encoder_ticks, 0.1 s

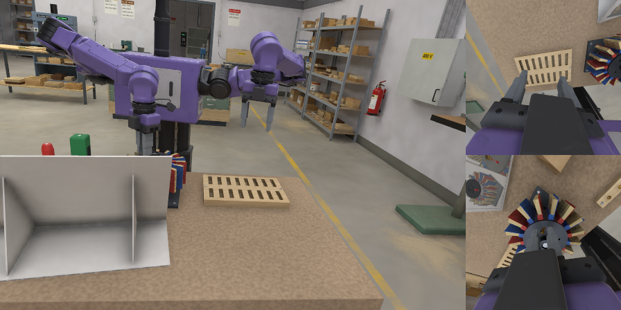R joints 117 5 67 91 -37 -85 136, 438 61 169, -1 0 -100, -58 -81 0, 18. L joints 154 73 42 106 -27 -125 61, 439 392 291, 0 0 -100, -17 -99 0, 63. Torso joints 782. Base. Camera 1295 350 515, -93 -2 -36, -6 99 10
3379,2107,2814,3083,1628,1080,3593,18,3805,2880,2528,3254,1738,631,2742,63,782,0,0,2048

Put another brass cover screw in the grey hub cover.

3385,2141,2828,3117,1625,1063,3556,18,3804,2879,2528,3254,1738,632,2742,63,782,0,0,2048
